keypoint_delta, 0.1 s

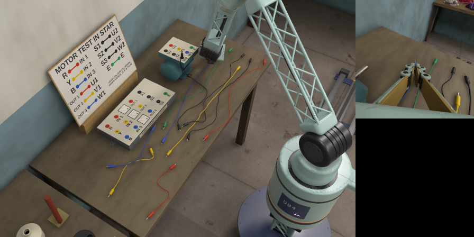R 183 1452 1591, 12 70 71, 99 0 -16, 3. Base. Camera 2281, 0 78 62, 100 1 0

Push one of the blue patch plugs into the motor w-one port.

R500499501484500503516500497
